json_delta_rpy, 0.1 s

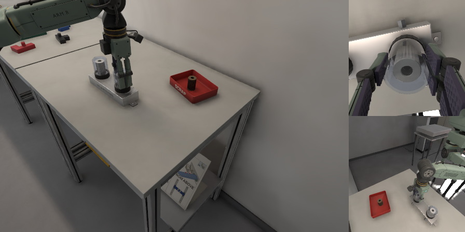R 681 324 932, 0 0 -100, 14 -99 0, 50. Base. Camera 534 -311 1326, 37 65 -66, 89 -46 5

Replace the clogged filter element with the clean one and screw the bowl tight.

{"arm": {"rotation": {"roll": -0.1, "pitch": 0.1, "yaw": -0.1}, "grip": 0.50}}
